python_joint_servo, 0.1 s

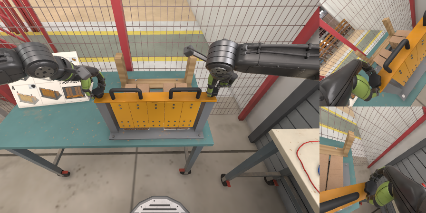R joints 105 41 -105 112 64 -94 110, 504 -206 304, 1 -1 -100, 76 -65 1, 38, tips 14 20 124, 24 73 126, 6 74 126, -9 40 57, -21 40 51. L joints 118 62 -120 115 75 -50 42, 495 245 303, 1 1 -100, -95 30 -1, 38, tips 15 -21 124, 23 -75 125, 6 -73 125, -10 -41 57, -21 -40 52. Torso joints 460. Base. Head 0 50. Camera 101 2 684, 64 0 -77, 0 -100 0
right.servo_j([1.840, 0.715, -1.834, 1.950, 1.110, -1.644, 1.923])
right.gripper.move(0.038)
right.move_thumb(0.014, 0.020, 0.124)
right.move_index(0.024, 0.073, 0.126)
right.move_middle(0.006, 0.074, 0.126)
right.move_ring(-0.009, 0.040, 0.057)
right.move_little(-0.021, 0.040, 0.051)
left.servo_j([2.061, 1.086, -2.099, 2.008, 1.304, -0.872, 0.728])
left.gripper.move(0.038)
left.move_thumb(0.015, -0.021, 0.124)
left.move_index(0.023, -0.075, 0.125)
left.move_middle(0.006, -0.073, 0.125)
left.move_ring(-0.010, -0.041, 0.057)
left.move_little(-0.021, -0.040, 0.052)
torso.move(0.460)
base.move(0.000, 0.000, 0.000)
head.move(0.000, 0.872)

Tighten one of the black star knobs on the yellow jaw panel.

right.servo_j([1.834, 0.605, -1.832, 1.830, 1.222, -1.805, 2.185])
right.gripper.move(0.023)
right.move_thumb(0.017, 0.040, 0.119)
right.move_index(0.023, 0.063, 0.124)
right.move_middle(0.006, 0.063, 0.122)
right.move_ring(-0.010, 0.041, 0.056)
right.move_little(-0.021, 0.041, 0.051)
left.servo_j([2.021, 1.114, -2.060, 1.911, 1.618, -0.786, 0.160])
left.gripper.move(0.023)
left.move_thumb(0.018, -0.039, 0.120)
left.move_index(0.022, -0.065, 0.123)
left.move_middle(0.006, -0.064, 0.122)
